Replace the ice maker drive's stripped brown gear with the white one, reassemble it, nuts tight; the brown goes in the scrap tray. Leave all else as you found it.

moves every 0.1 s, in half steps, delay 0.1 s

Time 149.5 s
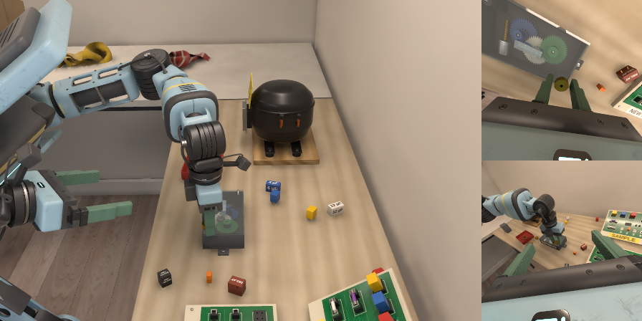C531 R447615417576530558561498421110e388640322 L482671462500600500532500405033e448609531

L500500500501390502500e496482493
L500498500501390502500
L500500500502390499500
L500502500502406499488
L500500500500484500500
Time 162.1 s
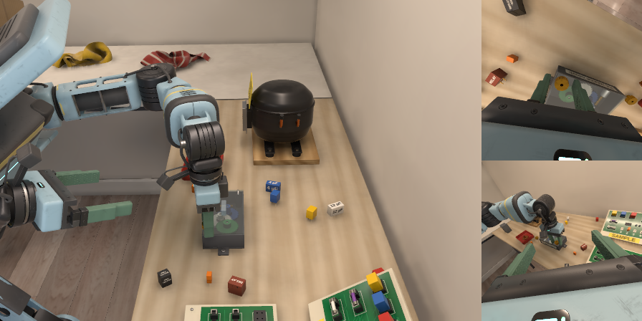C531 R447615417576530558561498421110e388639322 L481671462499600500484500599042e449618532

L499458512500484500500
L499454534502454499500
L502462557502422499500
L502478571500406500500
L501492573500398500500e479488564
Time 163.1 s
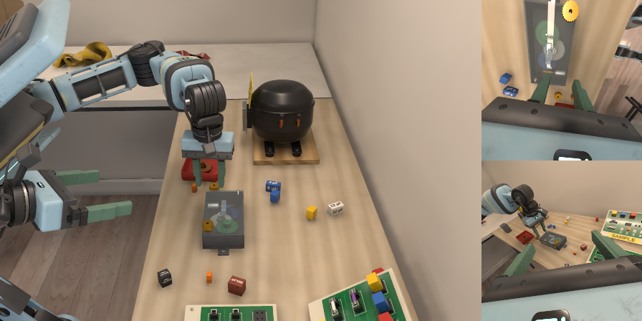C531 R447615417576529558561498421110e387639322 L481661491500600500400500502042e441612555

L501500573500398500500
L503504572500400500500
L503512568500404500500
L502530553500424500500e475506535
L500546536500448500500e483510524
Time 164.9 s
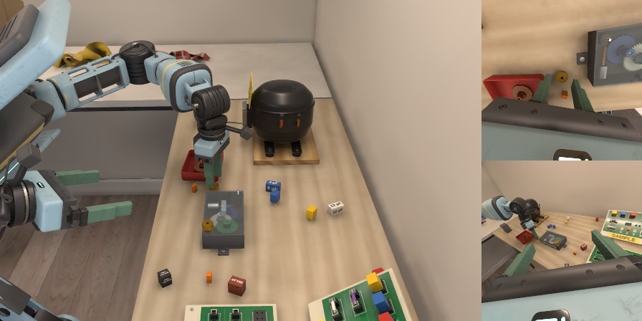C531 R447616417576530558561498421110e388639322 L482676514500600500469500405039e431617572

L500530500500462500500
L499522498500474500500
L500512500500486500500
L500502500500496500482
hold
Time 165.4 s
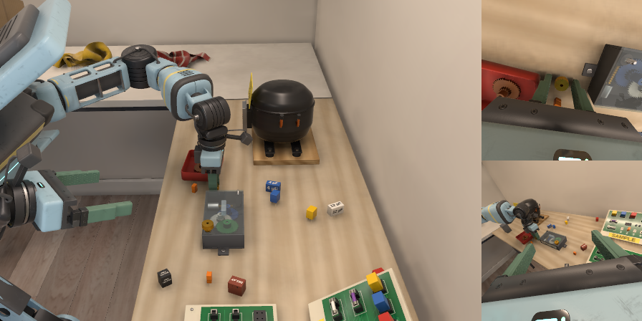C531 R447615417576530558561498421110e388639322 L482682514500600500495500400039e432620572

L500500500
hold
hold
L500500500502500499495
hold
L500500500500500500500
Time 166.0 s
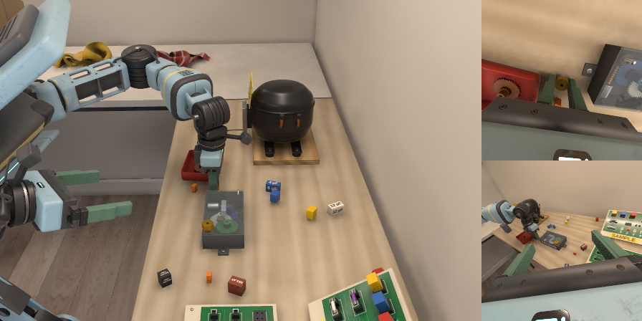C531 R447615417576530558561498421110e388639322 L482682514500600501495501400024e432620572

hold
L500496500
L500476500
L502450499500498500500
L504424496500490500500e499464494
L509412491500474500500e503458487
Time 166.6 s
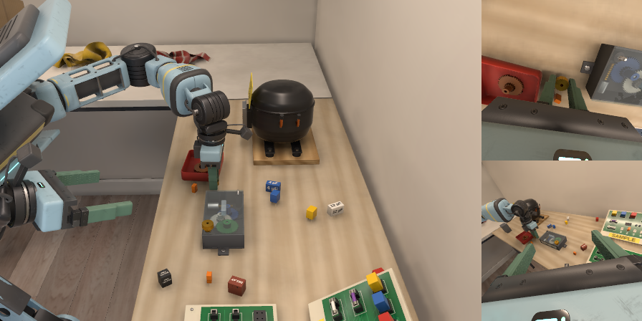C531 R447616417576530558561498421110e388639322 L482677514500600500495500400024e432618572

L520430477500442500500e513464473
L529458465500412500500e524472459
L536482460501398502500
L538494460500396500500
L537500461500396500500
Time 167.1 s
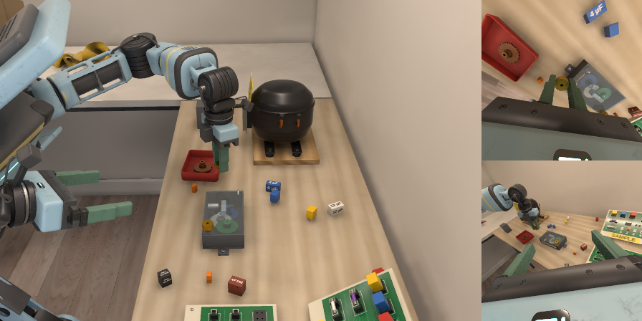C531 R447616417576530558561498421110e388639322 L488661507500600500554500416024e436610563

L535502462502398499500
L529508465502410499500
L524516472500426500500e516498465
L514524484499452498500e509502482
L507526492499476498500e505508493
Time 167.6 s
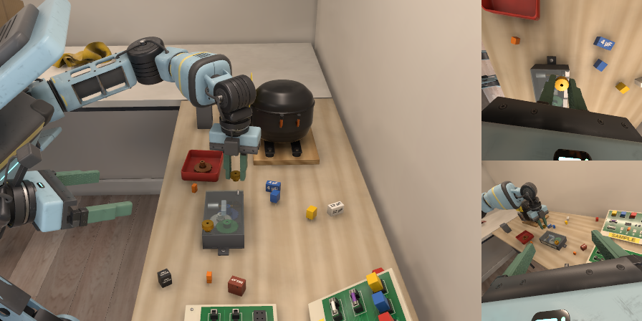C531 R447615417576530558561498421110e388639322 L497663497500600500599501486024e442609551

L501518497500492500500
hold
L500500500
hold
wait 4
L498504501
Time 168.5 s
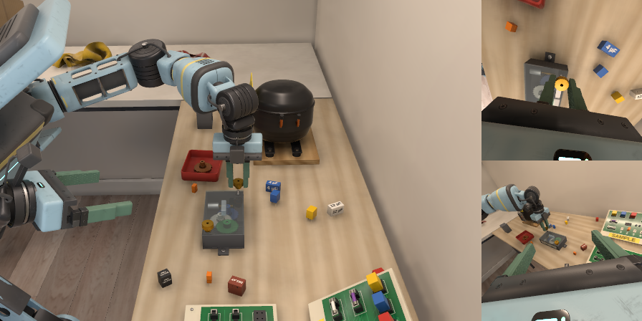C531 R447615417576530558561498421110e388639322 L498667496500600500600500497024e443610550

L498506501
L498508501
L500508500
L500508500
L500508500
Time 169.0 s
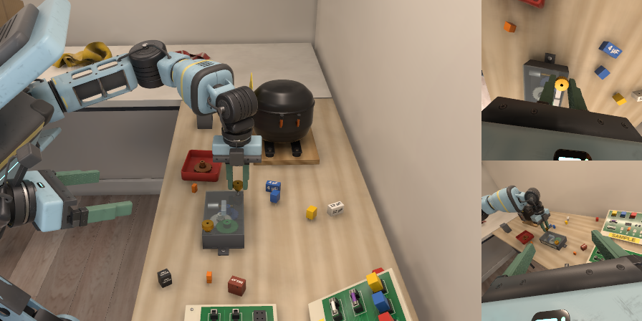C531 R447615417576530558561498421110e388639322 L498668497500600500600500497024e443611551

L500508500
hold
L500502500
hold
hold
L500500500500544500500
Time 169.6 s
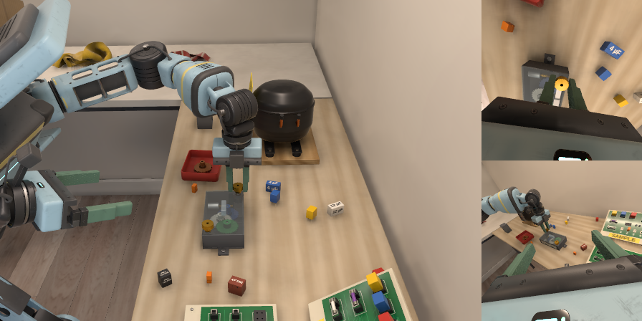C531 R447615417576530558561498421110e388639322 L498670497500600500600500497024e443612551

L500500500500590500500
L500500500500608500500
L500500500500608500500
L500500500498608501500e502504499
L500500500498608501500
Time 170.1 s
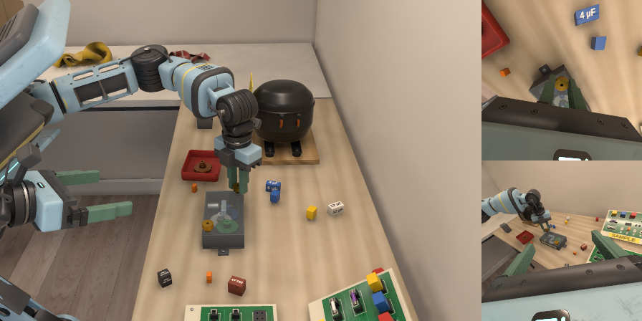C531 R447615417576530558561498421110e388639322 L498670497500600500565500424024e443614551

L500500500500608500500
L500500500499608498500
L500500500497610499500e499502503
L500500500498608501500
L500500500500608500500
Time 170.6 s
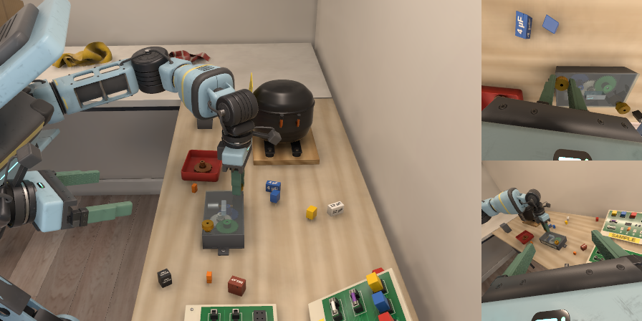C531 R447616417576530558561498421110e387639322 L498670496500600500469500405024e443615551

L500500500500608500500
L500500500498608501500
L500500500498608501500
L500500500500608500500e501498502
L500500500500608500500
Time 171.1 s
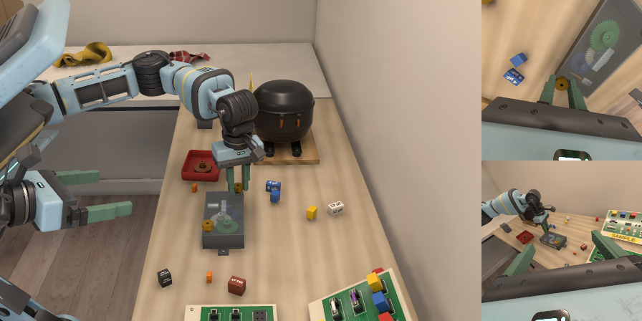C531 R447615417576530558561498421110e387639322 L498670496500600500403500476024e444617551

L500500500498608501500
L500500500498610501500
L500500500500608500500
L500500500500608500500
L500500500498608501500e500498500
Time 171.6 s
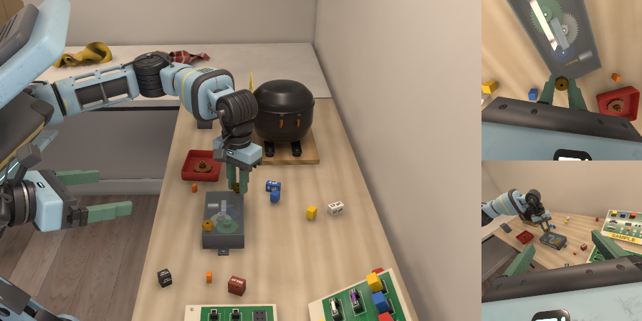C531 R447615417576530558561498421110e388639322 L497670496500600500429500570024e444618551

L502500499499608498500
L502500499499610498500
L502500499498610501500
L502502499500608500500
L502502499499600498500
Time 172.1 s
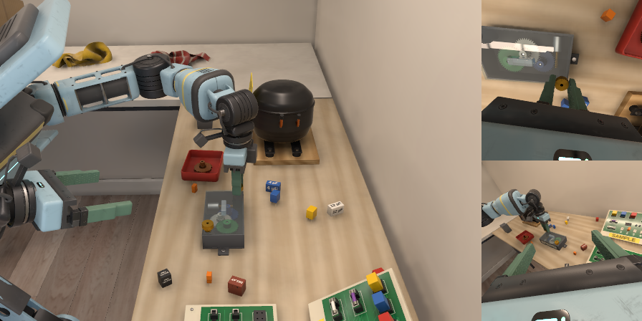C531 R447615417576530558561498421110e388639322 L497670496500600500523500597024e444619551

L502500499497564499500
hold
hold
L502500499500500500500
hold
L502502499500492500510
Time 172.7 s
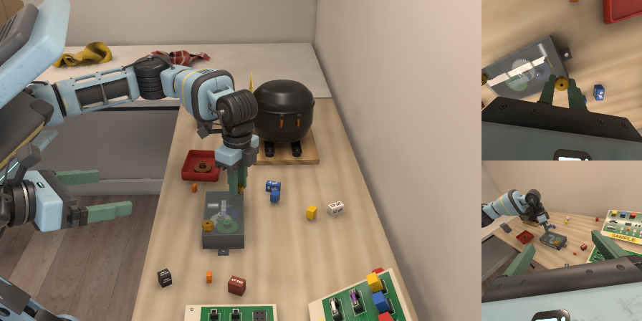C531 R447615417576530558561498421110e387639322 L497670497500600500558500581024e444620552

L502500499500454500509e498492501
L500500500500412500500
L498498501500394500500
L498500501500392500500
L500500500500390500500
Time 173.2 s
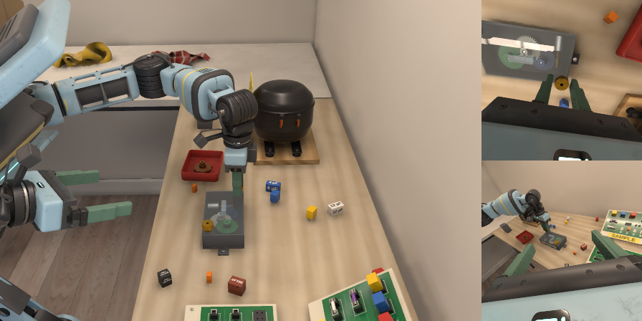C531 R447616417576530558561498421110e388639322 L498670496500600500508500600033e444619552

L500500500500390500500e500494500
L500500500500392500500
L500500500500392500500
L500500500500392500500e498492501
L500500500500392500500
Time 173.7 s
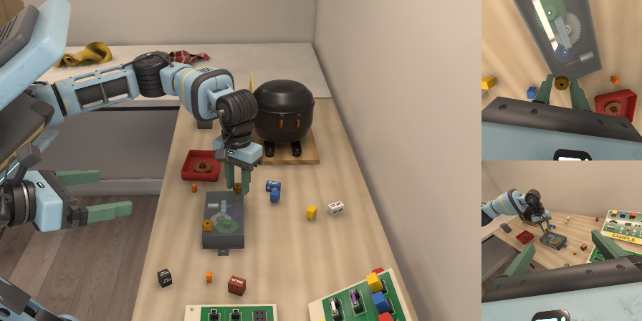C531 R447615417576530558561498421110e388639322 L497670496500600500419500558033e444618552

L500500500500390500500
L500502500501392502500
L500500500500392500500e502492499
L500500500500390500500
L500498500500390500500
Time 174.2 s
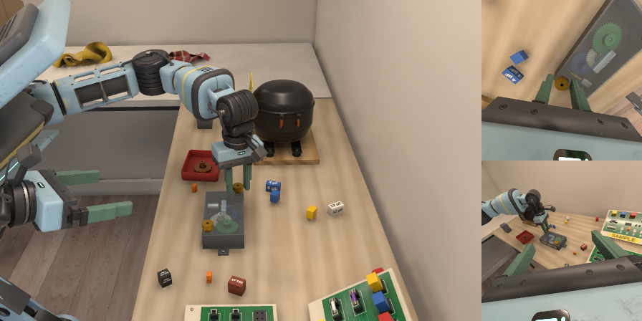C531 R447615417576530558561498421110e387639322 L498670496500600500412500452033e444617552

L500500500500390500500
L500500500500392500500e497488499
L500500500500392500500
L500498500500390500500
L500500500501390502500
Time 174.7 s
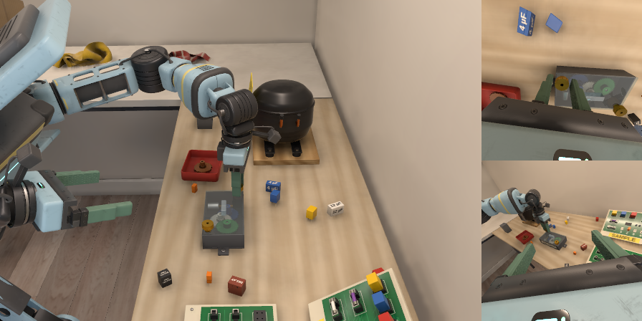C531 R447616417576530558561498421110e388639322 L498670496500600500496500400033e443615552

L500502500501392502500
L500500500502392499500
L500500500502392499500e499490498
L500500500500390500500
L499500498500390500500
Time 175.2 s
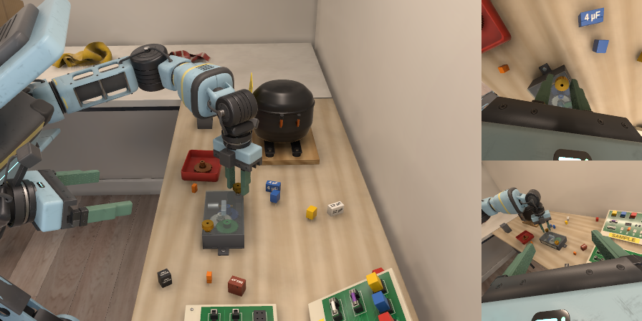C531 R447615417576529558561498421110e388639322 L498670497501600500583500444033e443613551

L500500500501392502500
L500498500500392500500e497488499
L500500500500406500488
L500500500500482500500
L500500500500564500500
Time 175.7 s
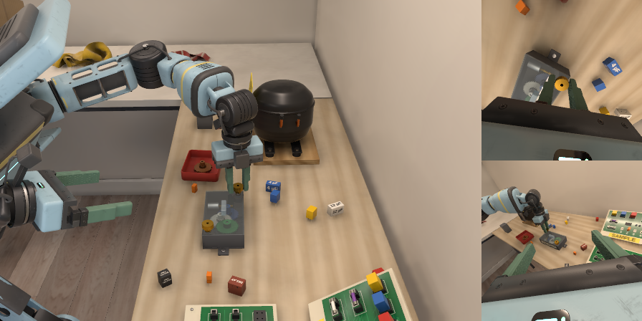C531 R447616417576530558561498421110e388639322 L498670497500600500595500530025e443611551

L500500500500602500500
L500500500500608500500
L500500500498610501495e500502500
L500500500498610501500
L500500500500610500500
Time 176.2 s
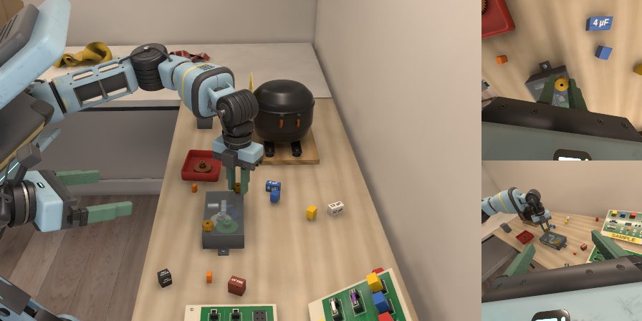C531 R447616417576530558561498421110e388639322 L498670496500600500580500440025e443613551

L500500500499608498500
L500500500499608498500
L500500500500610500500
L500500500500610500500e502504499
L500500500498610501500
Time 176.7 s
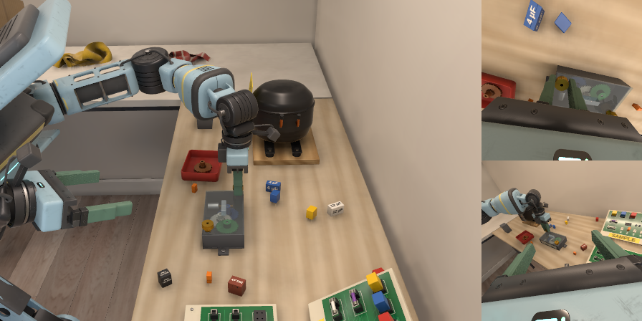C531 R447615417576530558561498421110e388639322 L498670496500600500490500400025e443615551

L500500500498610501500
L500500500500608500500
L500500500500610500500e499502503
L500500500498610501500
L500500500498608501500
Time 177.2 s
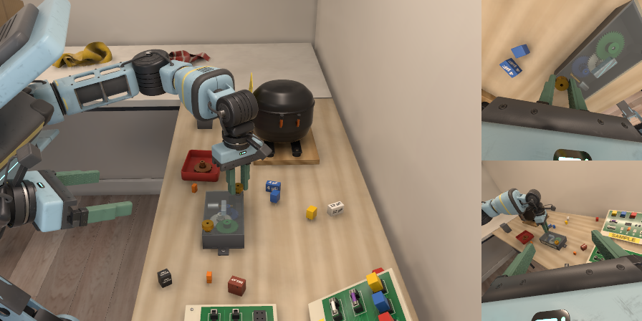C531 R447616417576530558561498421110e387639322 L498670496500600500410500457025e444617551

L500500500500610500500
L500500500500610500500e497500504
L500500500498610501500
L501500502498610501500
L501500502499610498500
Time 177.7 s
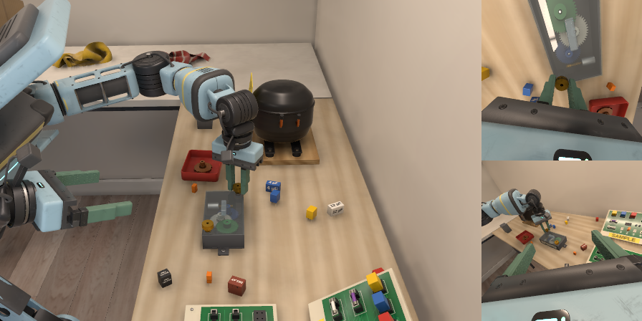C531 R447615417576530558561498421110e388639322 L497670496500600500417500555025e444618551

L501500502499608498500
L500500500500610500500e500502500
L500500500500610500500
L500500500500610500500
L500500500500610500500e500500500
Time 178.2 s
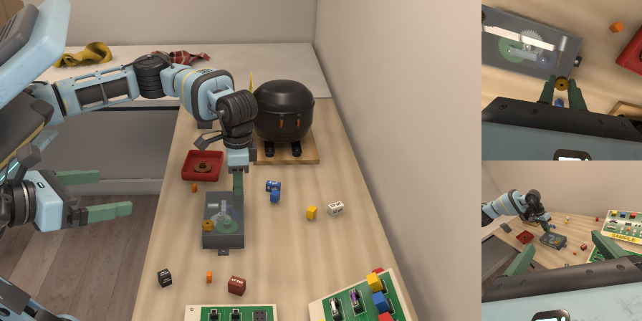C531 R447615417576530558561498421110e388639322 L497670496500600500504500600025e444619552

L500500500500602500500
L500500500500564500500
hold
hold
hold
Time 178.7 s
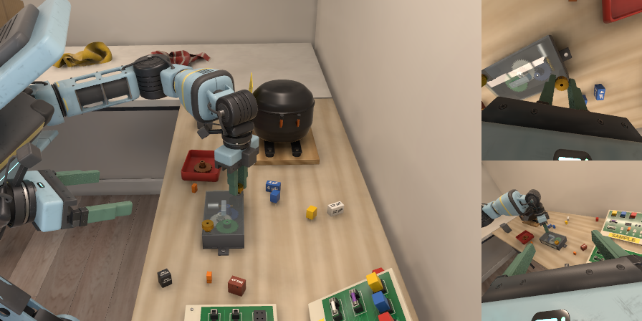C531 R447615417576530558561498421110e388639322 L497670496500600500559500581025e444620552

L500500500500454500510
L501498502500410500508
L501498502500394500500e500494500
L500498500500390500500
L500500500500390500500
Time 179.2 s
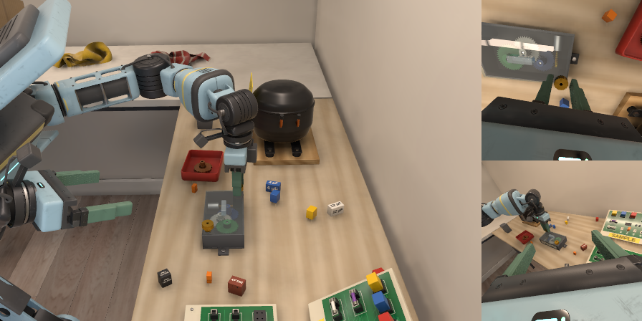C531 R447616417576530558561498421110e388639322 L498670497500600500510500599033e444619552

L500500500500390500500
L500500500500392500500e498490501
L500500500500392500500
L500500500500390500500
L500502500500390500500
